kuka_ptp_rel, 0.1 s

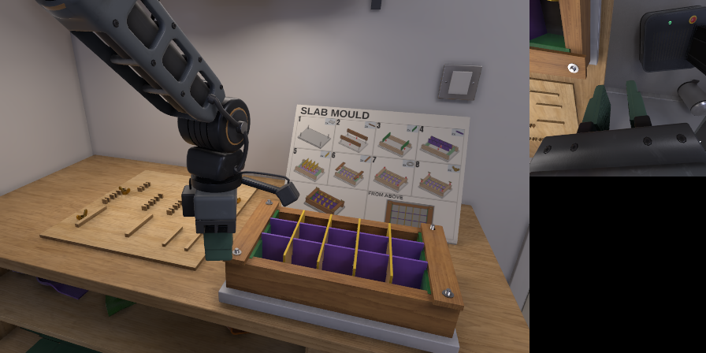R joints 30 25 108 0 47 56, 439 -215 157, 0 1 -100, -100 -7 0, 25. Torso joints 578. Base. Camera -12 -287 463, 92 1 -39, 2 -100 1

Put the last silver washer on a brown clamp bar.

PTP_REL {A1 -0.02, A2 0.15, A3 -0.18, A4 0.01, A5 0.07, A6 0.02}
SET_base({forward 8.3, left 0.0, turn_left -0.23})
